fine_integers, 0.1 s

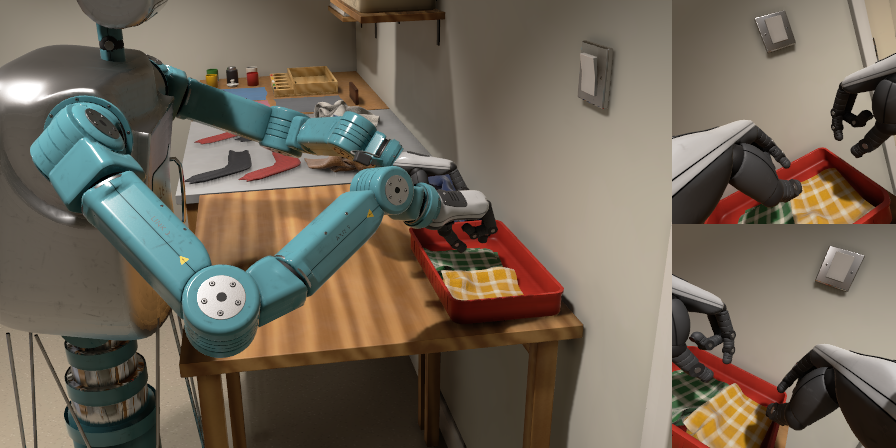R 643 -161 139, 30 42 -86, 94 3 35, 10, tips 15 29 125, 15 64 125, 7 44 74. L 636 -57 141, 33 -39 -86, -94 -4 -34, 11, tips 15 -29 124, 15 -65 125, 6 -44 74. Base. Camera 368 -1234 603, 5 93 -37, 100 -7 -3
64340,-16150,13918,-19833,-22197,-8194,965,1539,2932,12456,1542,6399,12526,661,4396,7415,63590,-5708,14093,20783,-21557,8235,1050,1537,-2884,12435,1544,-6477,12510,608,-4391,7374,0,0,0

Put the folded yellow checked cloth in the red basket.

64139,-16449,15419,-19823,-22195,-8197,988,1558,2906,12449,1537,6425,12577,657,4420,7442,63288,-5508,15592,20777,-21555,8217,1073,1525,-2846,12403,1567,-6517,12515,566,-4409,7350,9,10,-3
